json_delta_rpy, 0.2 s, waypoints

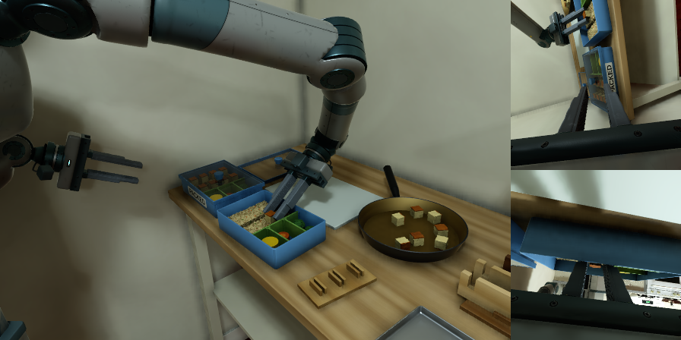R 335 -483 44, -55 61 -57, -75 -66 0, 28. L 375 -139 157, 42 -79 -45, -25 37 -89, 30. Base. Camera -441 -532 512, 91 10 -41, 7 -99 -9

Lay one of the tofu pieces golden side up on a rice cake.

{"right": {"position": {"x": -0.5, "y": 0.6, "z": 1.7}}, "left": {"position": {"x": 0.0, "y": -0.1, "z": 0.1}}}
